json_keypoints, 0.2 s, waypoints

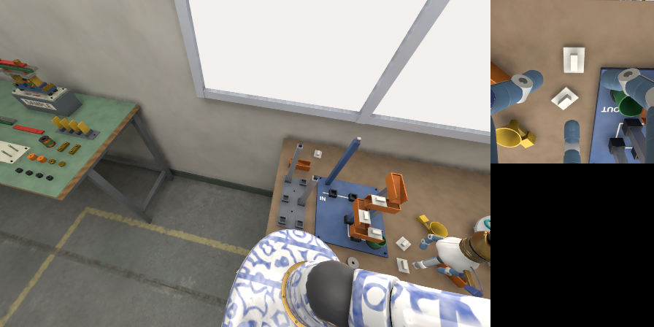R 246 -375 122, 0 0 -100, 49 87 0, 66, tips 0 -41 146, 35 20 147, -36 20 147. Base. Camera 9 167 814, 55 13 -82, 24 -97 0
{"arm": {"points": [246.0, -374.7, 242.0, 224.7, -412.3, 122.1, 266.8, -337.7, 121.8], "thumb": [0.0, -40.6, 146.5], "index": [35.4, 19.9, 146.6], "middle": [-36.0, 20.4, 146.8]}, "base": [0.0, 0.0, 0.000]}

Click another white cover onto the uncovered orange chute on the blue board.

{"arm": {"points": [246.6, -373.4, 217.2, 229.7, -403.2, 97.2, 263.1, -343.7, 97.1], "thumb": [0.0, -30.5, 146.5], "index": [26.3, 14.8, 146.6], "middle": [-26.9, 15.3, 146.8]}, "base": [0.0, 0.2, 0.000]}
